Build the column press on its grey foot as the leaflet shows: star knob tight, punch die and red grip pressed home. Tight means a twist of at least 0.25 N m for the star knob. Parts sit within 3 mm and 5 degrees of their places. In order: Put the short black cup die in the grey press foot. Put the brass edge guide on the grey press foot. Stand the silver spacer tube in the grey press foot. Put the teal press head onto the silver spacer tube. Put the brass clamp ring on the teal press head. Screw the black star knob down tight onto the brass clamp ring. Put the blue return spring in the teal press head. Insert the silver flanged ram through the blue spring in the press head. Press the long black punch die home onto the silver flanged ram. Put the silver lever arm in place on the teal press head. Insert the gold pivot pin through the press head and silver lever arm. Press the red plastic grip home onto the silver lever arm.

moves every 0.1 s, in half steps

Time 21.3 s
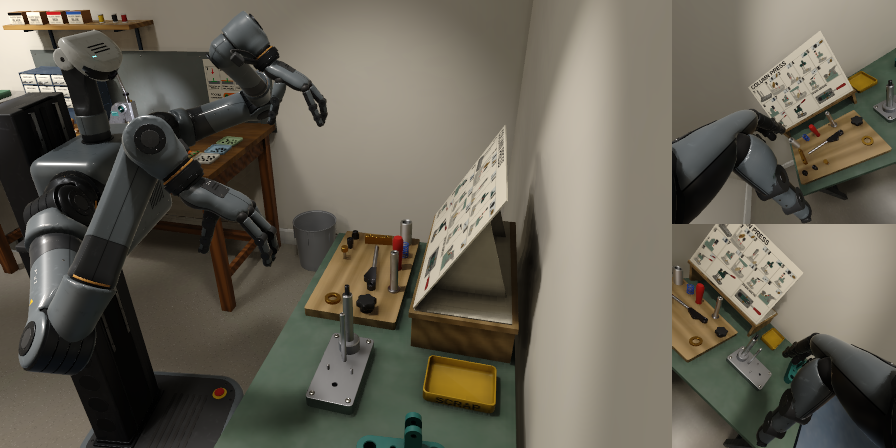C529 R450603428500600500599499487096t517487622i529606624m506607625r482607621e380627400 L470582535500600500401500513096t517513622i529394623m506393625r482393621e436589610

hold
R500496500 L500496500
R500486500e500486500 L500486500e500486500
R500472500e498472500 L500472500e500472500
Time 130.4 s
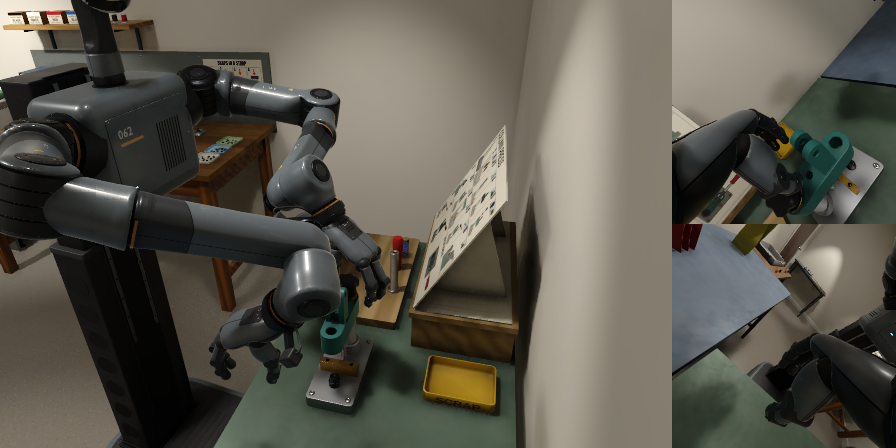C529 R456638392497599514403494524056t517511623i527583625m506583625r487540567e403556385 L498634435499600499418500557050t522483624i527417624m506417625r487460567e483579541

L501502540t496509499
L508502532t495507499
L508502519t494503500
Lt494499500
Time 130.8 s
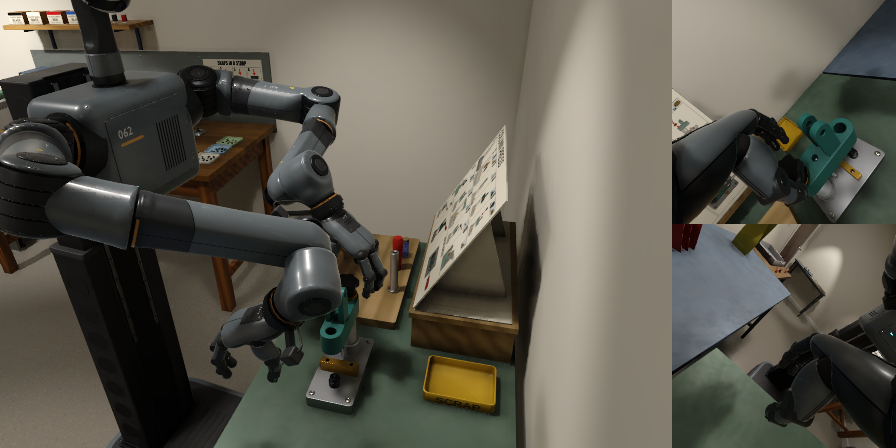C529 R456638393497599514403494524056t517511623i527583625m506583625r487540567e404556385 L498634442499600499418500557063t521496623i527417624m506417625r487460567e484579547

L503500501t493496500
Lt494494500
L504500503t495493500
L508500507t496492500
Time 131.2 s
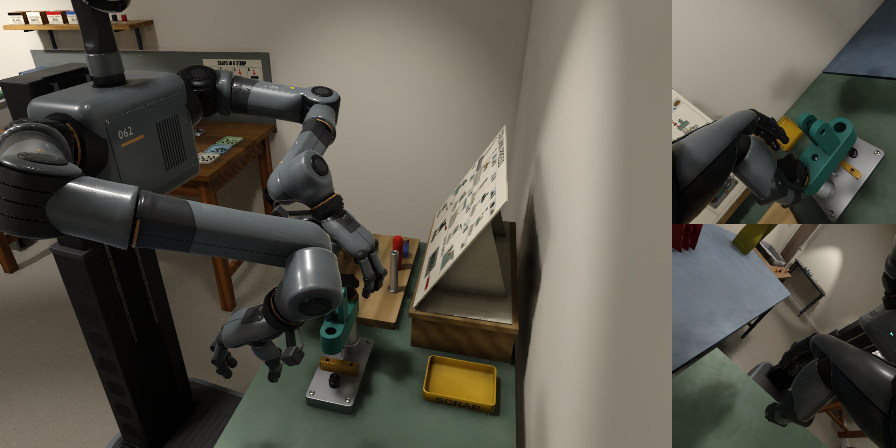C529 R456638393497599514403494523056t517511623i527583625m506583625r487540567e404556385 L498634442499600499418500557062t516496623i527417624m506417625r487460567e484579547

L514500509t497491500
L514500509t498491500
L515500508t499489500
L514500506t500489500
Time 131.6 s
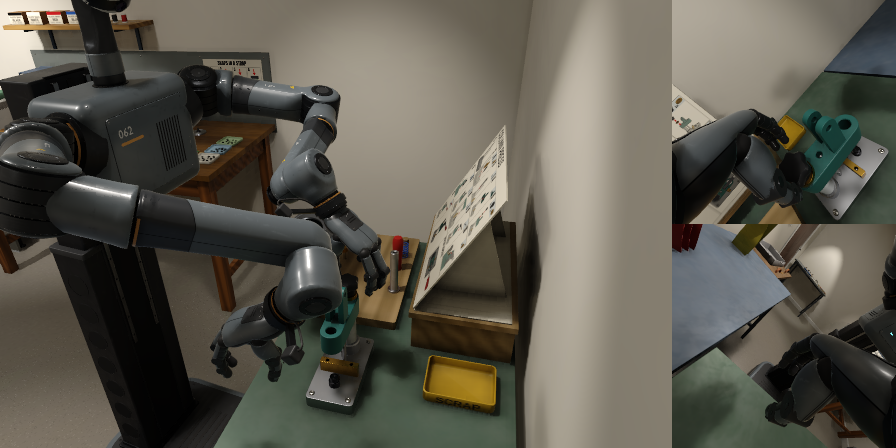C529 R456638393497599514403494523056t517511623i527583625m506583625r487540567e404556385 L499634444499600499418499557061t514494623i527417624m506417625r487460567e484579549

L516500505t501488500
L517500502t502488500
L518500499t502487500
L517498498
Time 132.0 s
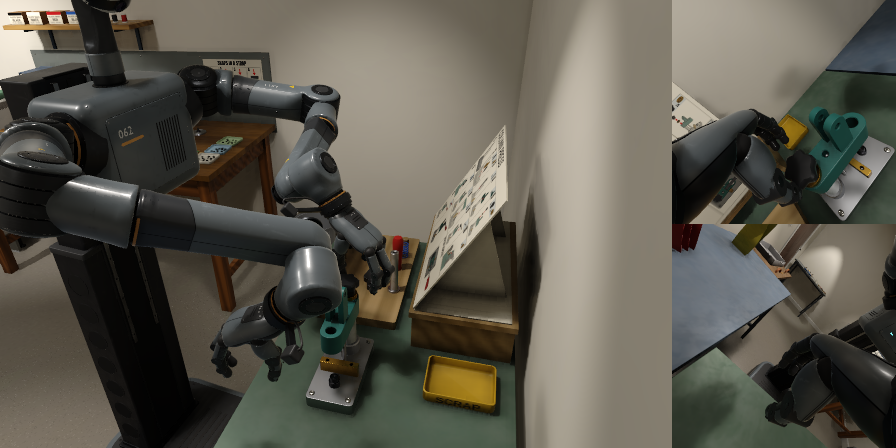C529 R456638393497599514403494523056t517511623i527583625m506583625r487540567e404556385 L502634445499600500418499557060t514493623i527417624m506417625r487460567e484579550

R501502497 L518498495t503486500
L518500495t503485500
L519498492t504484500
L519498492t505483500
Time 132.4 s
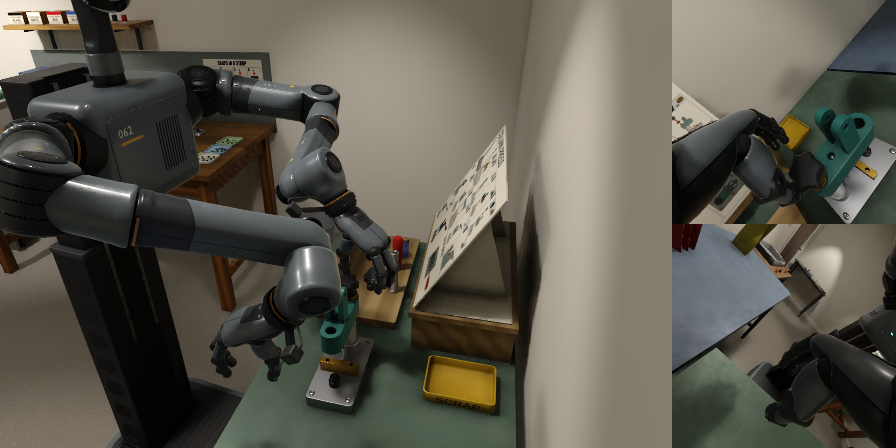C529 R456638393497599514403494523056t517511623i527583625m506583625r487540567e404556385 L504634445499600500418499557060t514494623i527417624m506417625r487460567e484579549

L517498489t505482499
L515498485t505481499
L516498483t506480499e501492486
L515498481t507478499
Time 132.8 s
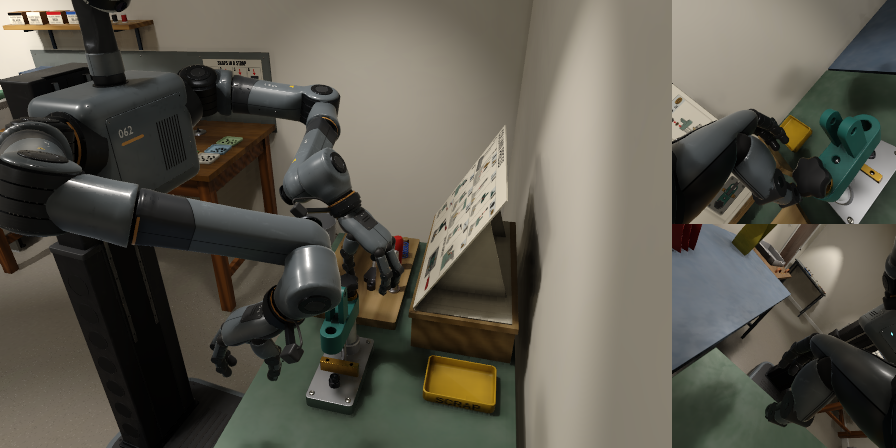C529 R456638393497599514403494523056t517511623i527583625m506583625r487540567e404556385 L506634444499600500418499557061t513495623i527417624m506417625r487460567e484578548

L514498479t508477499
L510498476t509476498
R502502495 L506498474t510475498
R502504495 L501502497500500500500t511474498 B500500500
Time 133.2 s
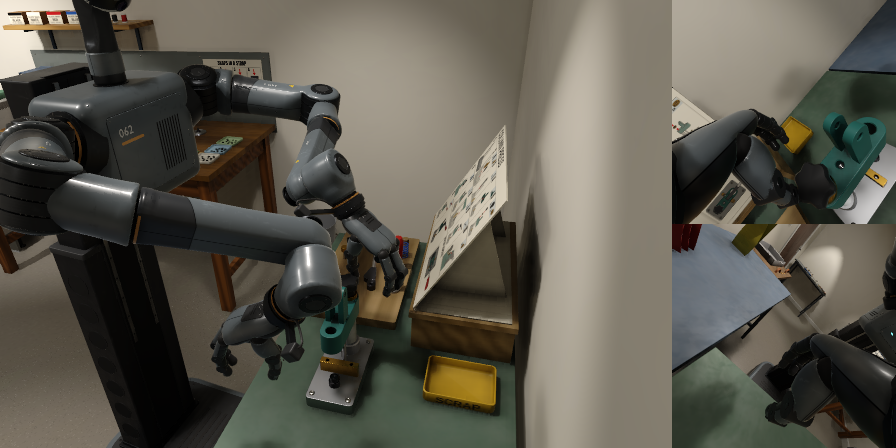C529 R456638394497599514403494523056t517511623i527583625m506583625r487540567e404556385 L507634443499600500418499557062t511495623i527417624m506417625r487460567e484578546

L500500500500498500500t513473498
Lt512476497
Lt506492499
Lt502501501
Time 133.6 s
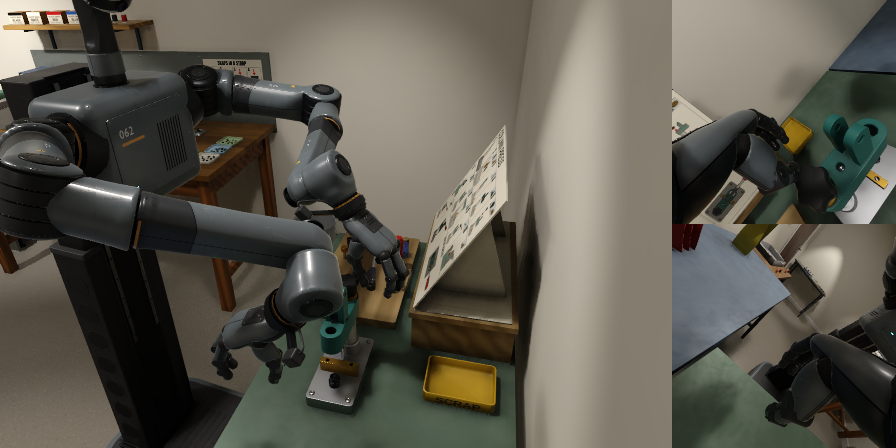C529 R457639392497599514403494523056t517511623i527583625m506583625r487540567e404556385 L508635442499600500418499557034t524468621i527417624m506417625r487460567e484578547

Lt500508502
R501498502 L499498503t498512502
L507498508499488498500t497516502
R500500500 L516500517499474498500t496518502
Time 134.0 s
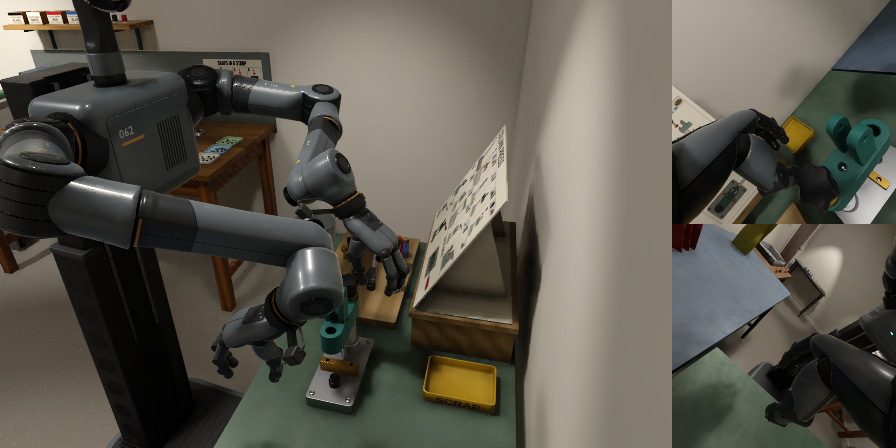C529 R457638393497599514403494523056t517511623i527583625m506583625r487540567e404556385 L508634444499600500416500554042t522476623i527417624m506417625r487460567e484578547

L502500533498466501500t496516501
R498498501 L477498551500464500500t496509500
R498498501 L450500543500464500500
L436500516500464500500t498498500i500501500m500501500e498512483
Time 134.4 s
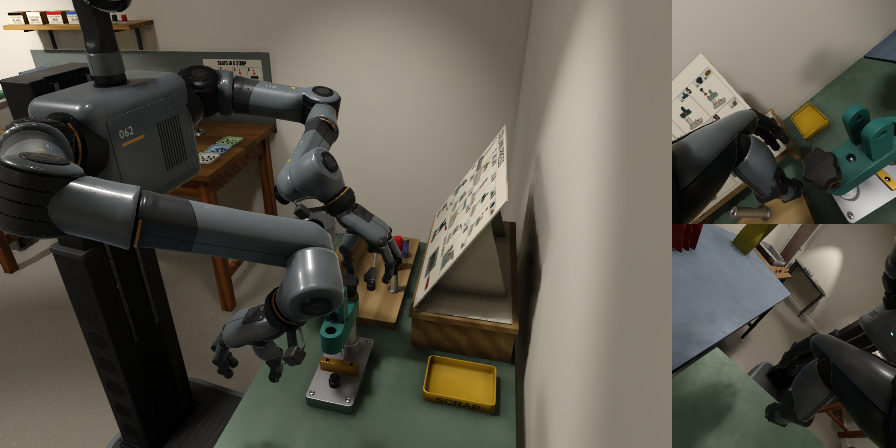C529 R457638393497599514403494523056t517511623i527583625m506583625r487540567e404556385 L504634452499600499405500530057t517490623i527417624m506417625r487460567e483580551

L440500482502464499500t499494500i500505500m500505500e497508445
L456502456503466501500t500494500
L476500459503476501500t500495500i500505500m500505500
L491500482t500496500i500505500m500505500
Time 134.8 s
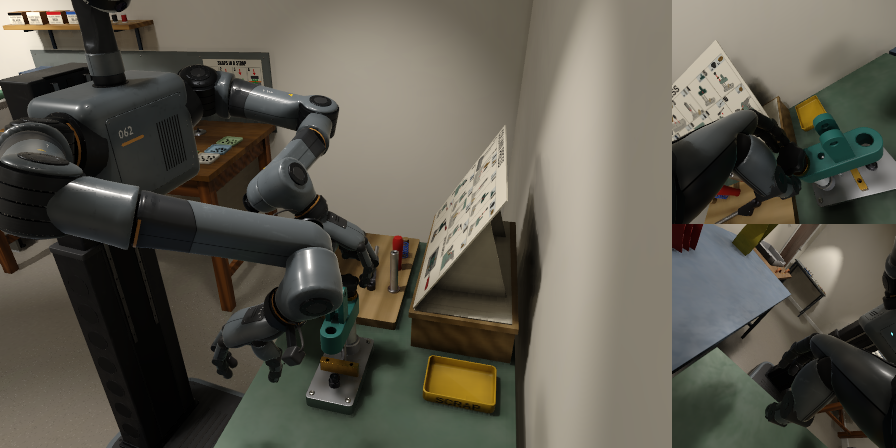C529 R457639392497599514403494523056t517511623i527583625m506583625r487540567e404556385 L495634446499600499400500507047t517485623i526421624m506422625r487460567e482583538

L497500499500498500500t500496500i500500501m500505500
Lt500496500i500499500m500505500
Lt500496500m500505500
Lt500499500i500502500m500501500
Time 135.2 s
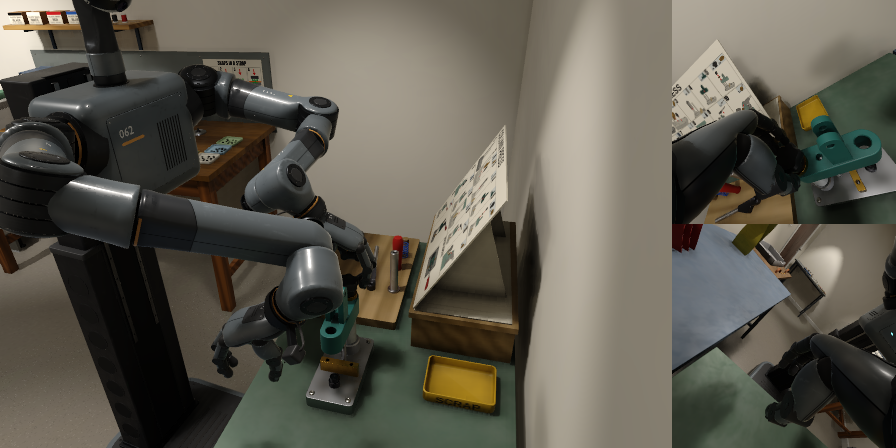C529 R457638393497599514403494523056t517511623i527583625m506583625r487540567e404556385 L495634445500600499400500506041t517481624i527420625m506427625r487460567e482583537

L500500500t501488498i499509499m500506498r500500498
Lt502476494i499514498m500511496r500500497
Lt503469491i499517497m500515495
Lt502471491r500500497
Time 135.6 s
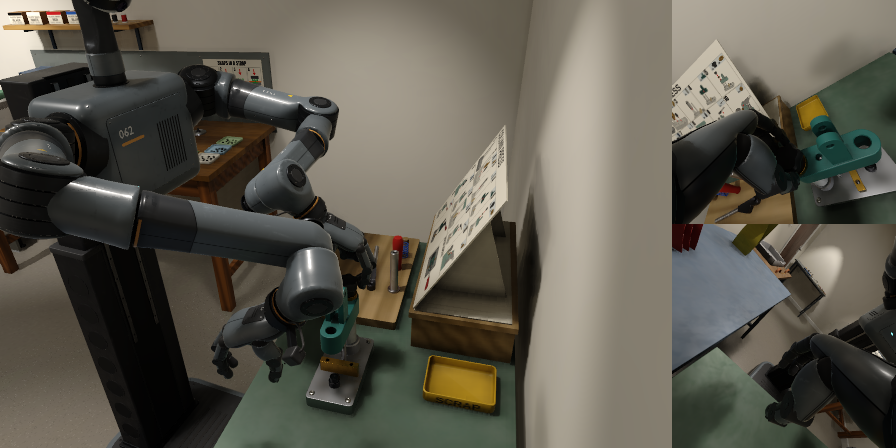C529 R457638393497599514403494523056t517511623i527583625m506583625r487540567e404556385 L495634445499600499400499507038t517479623i526422625m506428624r487460564e482583537

Lt502473492r500500497
Lt502471491i499517497m500515495
Lt502470491i499518497r500500497
hold
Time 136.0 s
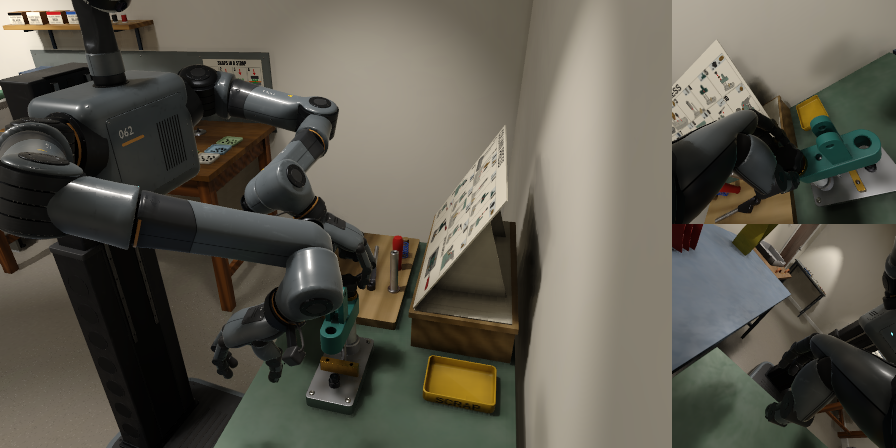C529 R457638393497599514403494523056t517511623i527583625m506583625r487540567e404556385 L495634445500600499400500506037t517479623i526422625m506428624r487460561e482583537

L501498502500508500500r500499497
L501498502500534500500
L501500502499560498500
L502500499499570498500r500499499e508480557
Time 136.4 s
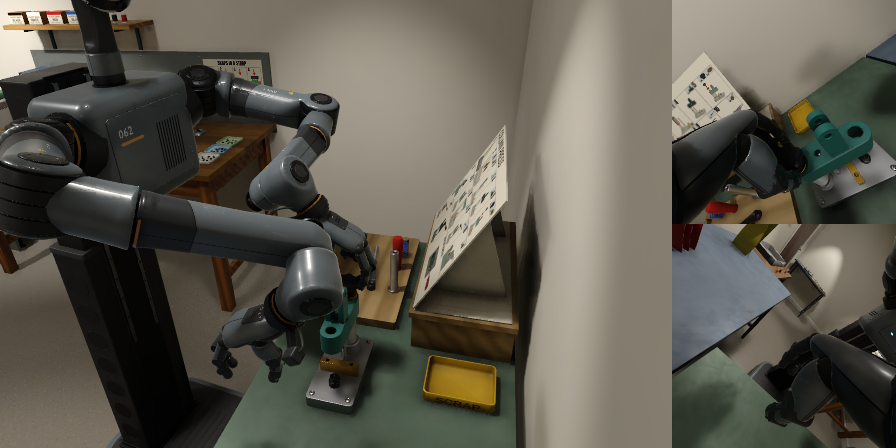C529 R457638393497599514403494523056t517511623i527583625m506583625r487540567e404556385 L495634446499600500403500523037t520479624i526423625m506429624r487459558e483582543

R500500500 L501500497500572500500
L499498494498572501500
R497502495 L494498489498574501500t500474491i499517496m500508497r500499499
L492498489498574501500e502472533
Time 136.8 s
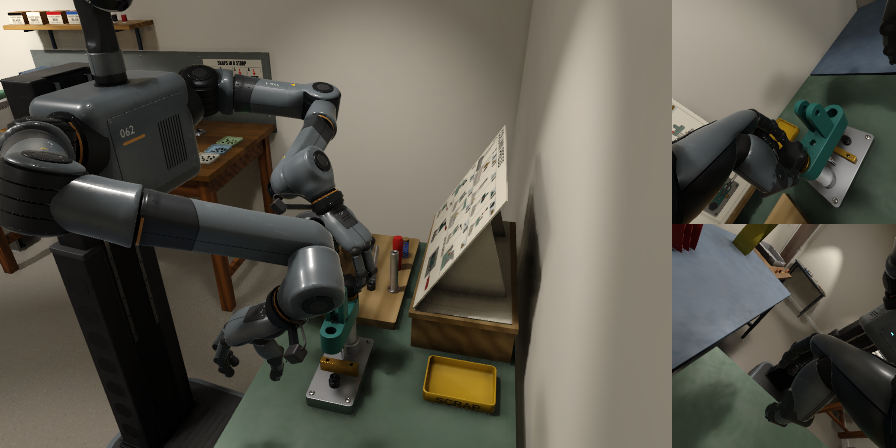C529 R457638393497599514403494523056t517511623i527583625m506583625r487540567e404556385 L496634447500600500431500572029t520475623i526423625m506435623r487458557e483578554

R495500496 L489498488498576501500
L486496487498576501500
L484496486498568501500t496475492i499519496m500504498
L482496487498542501500
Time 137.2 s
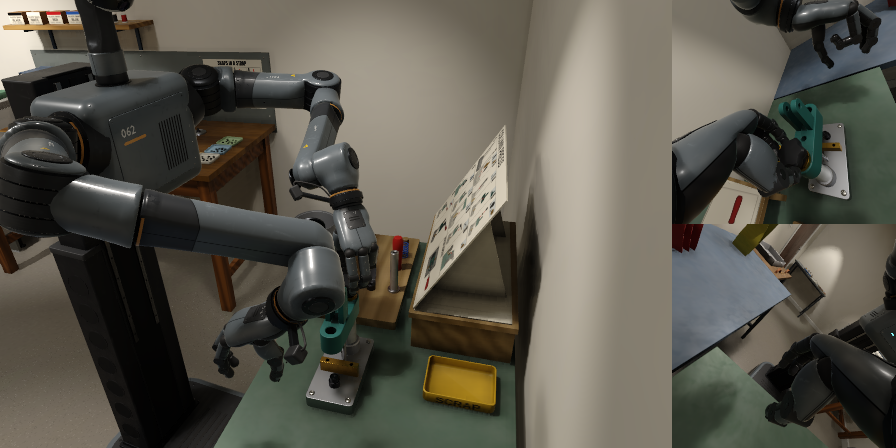C529 R457638393497599514403494523056t517511623i527583625m506583625r487540567e404556385 L497635447500600500468500595028t522474623i526422625m506437622r486457556e484571558

L494498497500496500500 B500500500
Lt492475491m500502499
hold
L495498496500504500500
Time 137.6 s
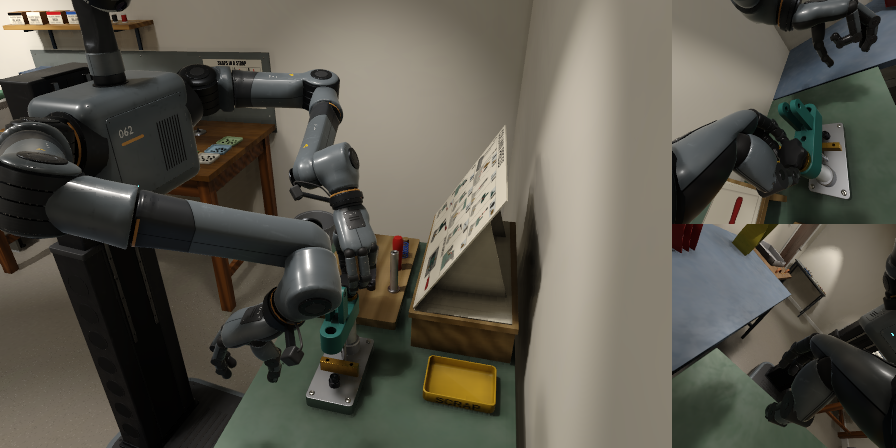C529 R456638393497599514403494523056t517511623i527583625m506583625r487540567e404556385 L497634447500600500469500595028t521474623i526422625m506437623r486457556e484572558

hold
R500500500 L499500498500500500500 B500500500
Lt493475491i499519496
hold
